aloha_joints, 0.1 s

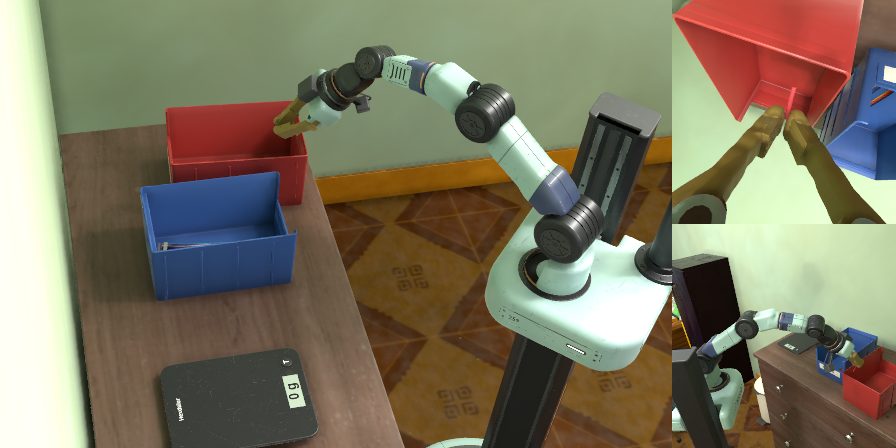R joints 96 47 55 23 44 125, 65 -517 1117, 21 -61 -77, 82 54 -20, 2. Torso joints 810. Camera 1314 228 2385, -62 -31 -72, -51 85 7
[1.679, 0.812, 0.957, 0.404, 0.766, 2.178, 0.02, 0.810]

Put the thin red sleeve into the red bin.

[1.701, 0.908, 0.793, 0.382, 0.783, 2.370, 0.00, 0.810]
